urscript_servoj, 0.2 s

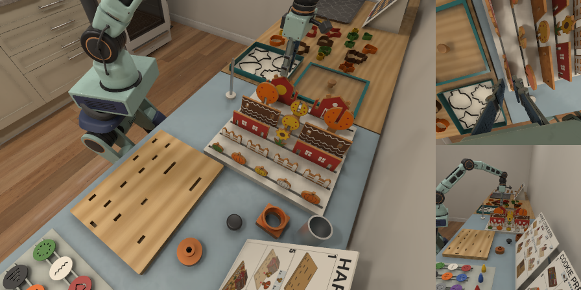R joints -9 38 3 70 -2 72 35, 614 118 165, 1 0 -100, -38 -93 0, 22. Torso joints 335. Base. Camera 518 -594 609, -12 60 -79, 98 21 0
servoj([-0.1640, 0.6717, 0.0606, 1.2149, -0.0389, 1.2506, 0.6086])
rq_move(214)
set_torso([0.335])
set_base([0.000, 0.000, 0.0000])

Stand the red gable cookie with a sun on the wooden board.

servoj([-0.1623, 0.6872, 0.0591, 1.2405, -0.0393, 1.2104, 0.6070])
